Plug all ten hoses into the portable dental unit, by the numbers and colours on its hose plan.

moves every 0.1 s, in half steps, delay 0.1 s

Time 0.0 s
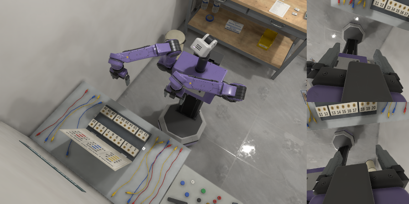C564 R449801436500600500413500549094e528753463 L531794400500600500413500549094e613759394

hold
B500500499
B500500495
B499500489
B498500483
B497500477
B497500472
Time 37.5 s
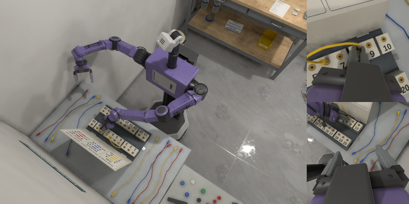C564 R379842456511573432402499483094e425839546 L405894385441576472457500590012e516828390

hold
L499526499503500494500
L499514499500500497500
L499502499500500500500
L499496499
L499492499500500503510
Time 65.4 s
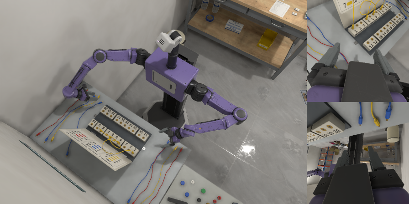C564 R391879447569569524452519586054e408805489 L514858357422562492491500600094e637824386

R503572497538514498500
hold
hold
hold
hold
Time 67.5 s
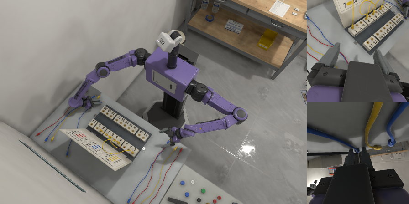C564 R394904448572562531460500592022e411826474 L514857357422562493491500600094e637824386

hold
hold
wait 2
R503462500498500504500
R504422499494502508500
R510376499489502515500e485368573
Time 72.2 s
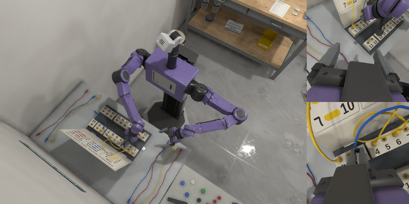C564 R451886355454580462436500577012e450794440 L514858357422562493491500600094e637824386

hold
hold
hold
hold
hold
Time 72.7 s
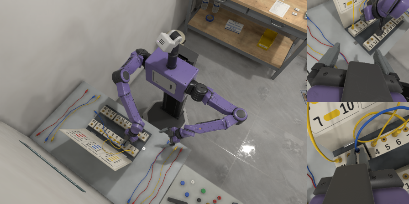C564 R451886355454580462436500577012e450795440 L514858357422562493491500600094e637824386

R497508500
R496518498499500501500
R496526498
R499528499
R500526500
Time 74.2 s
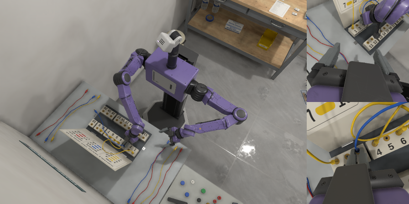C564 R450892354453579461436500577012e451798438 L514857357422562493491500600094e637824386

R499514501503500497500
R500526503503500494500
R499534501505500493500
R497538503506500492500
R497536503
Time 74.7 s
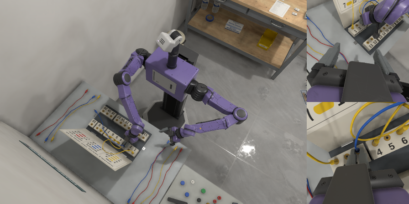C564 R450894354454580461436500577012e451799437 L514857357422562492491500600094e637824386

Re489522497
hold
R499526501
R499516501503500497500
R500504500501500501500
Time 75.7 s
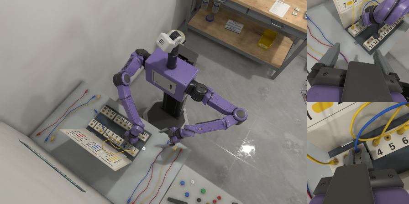C564 R450894354453580461436499576022e451799437 L514858357422562493491500600094e637824386

hold
hold
R516466515
R531428529501498501500e502444523
R546382542508496503500e502416538
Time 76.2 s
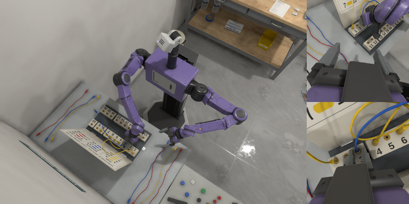C564 R451892355454580461435499576022e451798438 L514858357422562493491500600094e637824386

R545362553518490505500e497410551
R514370579538480509500e477418564
R475396606559468512500e452434573
R431436632573458512500e428458578
R403470644582452510533e417480578
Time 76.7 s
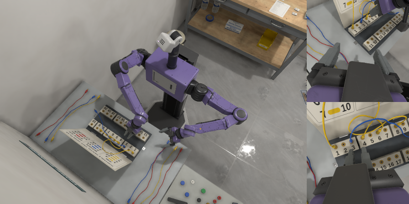C564 R455869369453584472428482567022e448782447 L514857357422562493491500600094e637824386

R386496648586450506500e414500575
R375508645586448503500e416512571
R368514638587448497500e420524567
R361516630585450490500e426532561
R355516623586452485500e432540553
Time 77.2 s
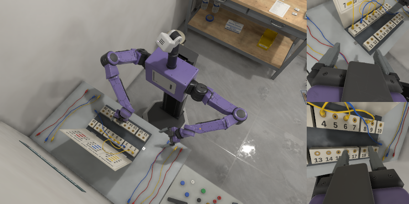C564 R435867393454589501414456526055e432781462 L514857357422562493491500600094e637824386

R348518615586452479500e440546544
R346524607586454473500e446558530
R346534598585454469500
R358558587583456463500
R376580577580458460500
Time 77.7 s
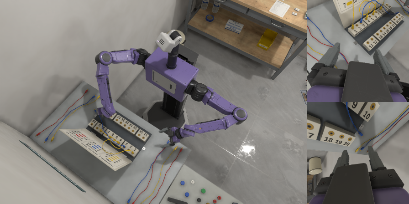C564 R407871415460584536409468474055e420790470 L514857357422562493491500600094e637824386

R409598558568464465500e487600455
R441600539554472470500e495598453
R471576521535482482500e500574465
hold
hold
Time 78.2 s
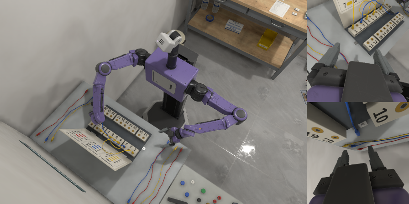C564 R389889425467570563415507448055e417807464 L514858357422562493491500600094e637824386

hold
hold
hold
R488518508495500507470
R482536516492500512500
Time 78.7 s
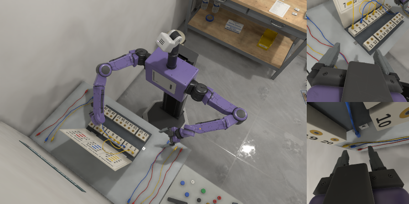C564 R389890426467569564416508447055e417810463 L514858357422562493491500600094e637824386

R482554519491500514500
R486562515
R493562507
R496554501
R500540500
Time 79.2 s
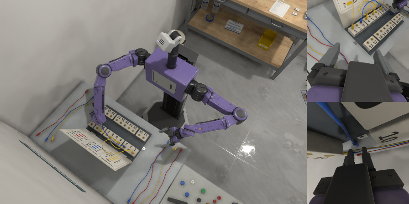C564 R386900428462570561415500447025e416813464 L514857357422562493491500600094e637824386

R500526500e499522499
hold
R501506501500500500476
hold
hold
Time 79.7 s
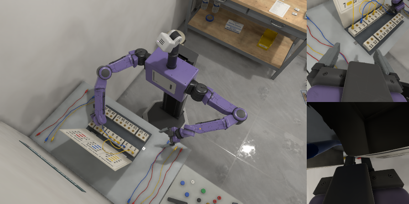C564 R386904428462570561415500447012e416817463 L514857357422562493491500600094e637824386

hold
hold
hold
R507464496492500497500
R518426490485500492500
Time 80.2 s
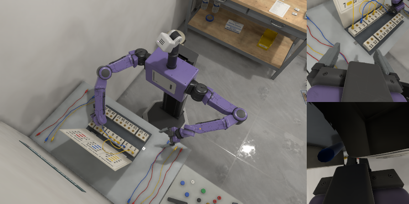C564 R386904428462570561415500447012e416817463 L514858357422562493491500600094e637824386

R542390478470500487500e480414564
R574378466456502481500e480408583
R607386452441502473500e478424595
R631400439429504469500e479442602
R648416428421504463500e479468602
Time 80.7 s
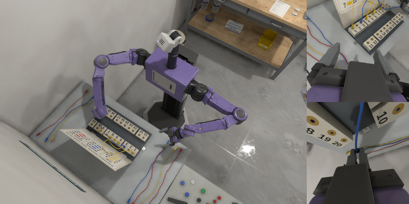C564 R395887424468584545415496447012e413803474 L514857357422562493491500600094e637824386

R660426423419504460500e481488595
R667432422417504456500e481506590
R670436422417502453500e483516580
R673440423416502449500e484528571
R674446424418500448500e484538557
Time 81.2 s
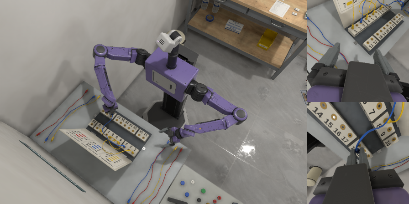C564 R428871408495599490412491453012e410800492 L514857357422562493491500600094e637824386

R671466421419500443500e485550537
R661494419425498447500e485558513
R627544423439498456500e488566484
R589586431455498468500e491570463
R557610443473498482500e496568447
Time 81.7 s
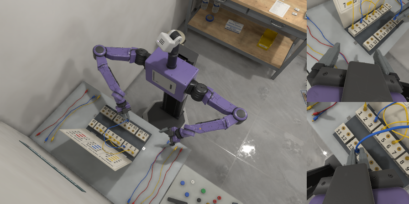C564 R456868394523582448410498456012e407808497 L514857357422562493491500600094e637824386

R535610455485500489500
R521578470
R511546485
hold
hold
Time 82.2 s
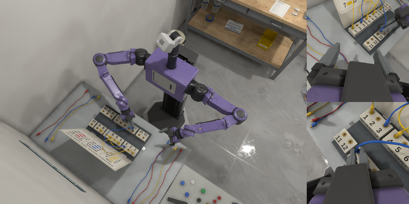C564 R464885386530573439410500456012e407818488 L514858357422562493491500600094e637824386

hold
hold
R499512499504500502500
R497522497510500505500
R497528497
R499528499
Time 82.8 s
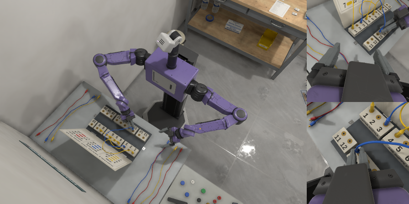C564 R464887386530574440410500456012e407819487 L514858357422562493491500600094e637824386

R499526499
R500524500
R500518500
hold
hold
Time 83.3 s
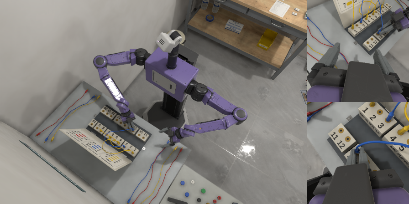C564 R463892385529576441410500456012e407820485 L514857357422562492491500600094e637824386

hold
hold
R501518501504500502500
R501530501506500503500
R503538503508500503500
R501542504510500502500
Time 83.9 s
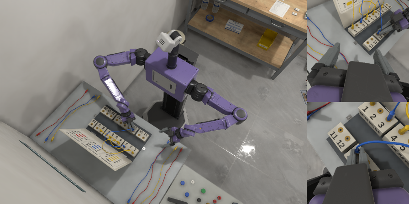C564 R463893385528576442410499456012e407820484 L514857357422562492491500600094e637824386

R501538504
hold
hold
R503530503
R501518501506498500500
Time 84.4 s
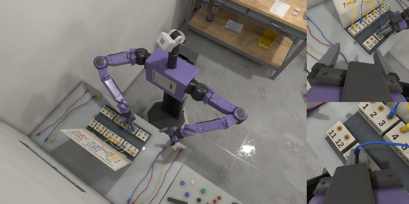C564 R463894386528576442410499456012e408821483 L514857357422562492491500600094e637824386

R503504500503498500500
R501498499500498500500
R501494499499500499500
hold
hold
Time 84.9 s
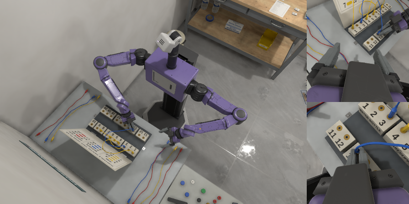C564 R463895386528577442410500455012e408820484 L514858357422562493491500600094e637824386

hold
R501500501500500500500
hold
hold
hold
R500500500
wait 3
R500500500500500500510
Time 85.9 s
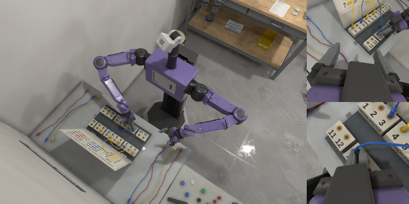C564 R463895386528577442410500456012e408820484 L514857357422562493491500600094e637824386

hold
hold
R495476512
R486442532
R475398550503502497500
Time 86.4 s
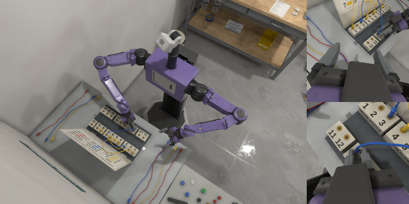C564 R463894386528577442410500456022e408820484 L514858357422562493491500600094e637824386

R471368561509502495500e494444592
R454364571522510488500e499446600
R431378581538520482500e503460599
R403414593551532476500e508474590
R380454600564542472532e507486580
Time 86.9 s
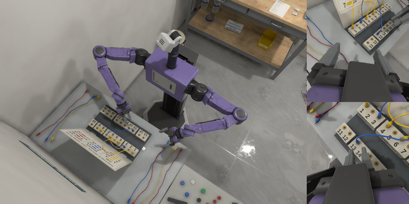C564 R456872397529580447408507461022e407811501 L514858357422562493491500600094e637824386

R364490606571548471500e507496561
R355510611576550474500e506494540
R355520617583546479500e503492516
R356520621587540483500e502486493
R359518627593532486500
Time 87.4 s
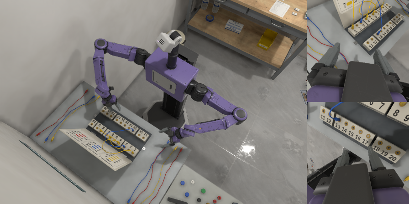C564 R434868415532591473405532494054e408809513 L514857357422562493491500600094e637824386

R360516631596524487500
R361518633600520488500
R364524630601516490500e501478397
R375542621601514495500e502496371
R388564609601512498500e508528353
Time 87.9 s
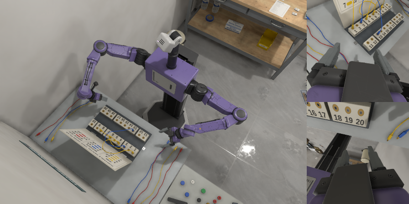C564 R405872442542586528412531537054e408804503 L514857357422562492491500600094e637824386

R412582585589510503500
R440594556573508507500
R466580531551504508500
R486552515
R495524507
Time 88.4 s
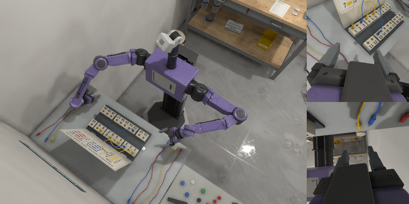C564 R389885457546561565416507553054e410813477 L514858357422562492491500600094e637824386

hold
hold
hold
R500504500500500500468
R501520507
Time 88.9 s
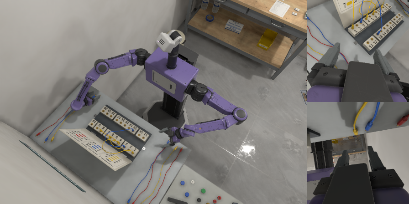C564 R388890458545556570416501554054e411816474 L514857357422562493491500600094e637824386

R505538514501502501500
R506552519
R506558516
R504556510500502500500
R501550504
